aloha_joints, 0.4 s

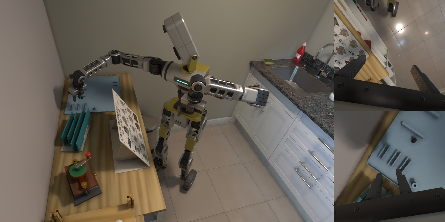R joints 86 82 -93 77 -108 82 88, 390 -631 120, -1 -33 -94, -100 2 0, 32. L joints 131 45 -101 109 -57 98 -117, 366 171 343, 0 0 -100, 0 100 0, 110. Torso joints 482. Base. Camera 1113 399 1047, -68 -33 -66, -50 86 8
[2.282, 0.780, -1.765, 1.895, -0.999, 1.711, -2.035, 1.00, 1.504, 1.437, -1.624, 1.340, -1.889, 1.435, 1.533, 0.29, 0.482, 0.000, 0.000, 0.000]

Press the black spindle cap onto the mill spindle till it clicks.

[2.282, 0.779, -1.765, 1.894, -0.999, 1.711, -2.035, 1.00, 1.445, 1.467, -1.635, 1.233, -1.849, 1.426, 1.711, 0.29, 0.482, 0.000, 0.000, 0.000]
